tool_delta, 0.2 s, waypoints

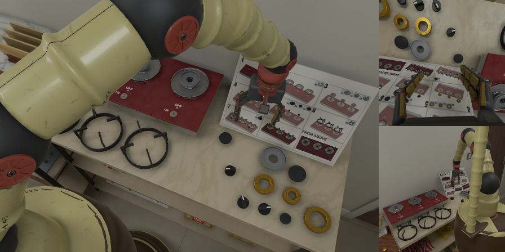R 201 771 475, 0 100 0, -98 0 21, 102. Base. Camera 1790, -1 87 50, 100 1 0

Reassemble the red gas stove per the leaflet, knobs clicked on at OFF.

R525461530500500497500
